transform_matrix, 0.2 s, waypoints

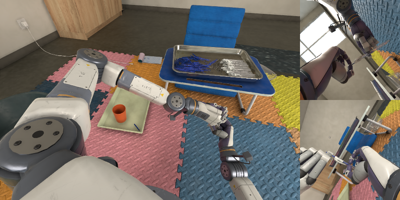R 590 103 213, 15 97 21, 99 -16 3, 0, tips 19 36 106, 20 54 108, 6 45 62, -10 43 56, -22 42 51. L 589 84 290, 96 -25 -13, 27 94 21, 0, tips 18 -39 106, 19 -52 108, 6 -44 64, -10 -42 57, -22 -41 52. Base. Head 42 46. Camera 110 54 735, 51 47 -72, 67 -74 0
right matrix: -0.059 0.986 0.153 0.590 -0.199 -0.162 0.967 0.103 0.978 0.026 0.205 0.213; gripper: 0.000; thumb: 0.019 0.036 0.106; index: 0.020 0.054 0.108; middle: 0.006 0.045 0.062; ring: -0.010 0.043 0.056; little: -0.022 0.042 0.051
left matrix: -0.072 0.274 0.959 0.589 0.237 0.939 -0.250 0.084 -0.969 0.209 -0.133 0.290; gripper: 0.000; thumb: 0.018 -0.039 0.106; index: 0.019 -0.052 0.108; middle: 0.006 -0.044 0.064; ring: -0.010 -0.042 0.057; little: -0.022 -0.041 0.052
base: 0.000 0.000 0.000
head: 0.737 0.802

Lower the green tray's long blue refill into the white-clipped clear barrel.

right thumb: 0.020 0.048 0.100; index: 0.021 0.042 0.101; middle: 0.006 0.045 0.063
left matrix: -0.072 0.274 0.959 0.590 0.237 0.939 -0.250 0.084 -0.969 0.209 -0.133 0.291; gripper: 0.005; thumb: 0.018 -0.034 0.106; index: 0.018 -0.061 0.108; middle: 0.006 -0.042 0.068; ring: -0.010 -0.042 0.059; little: -0.022 -0.041 0.054
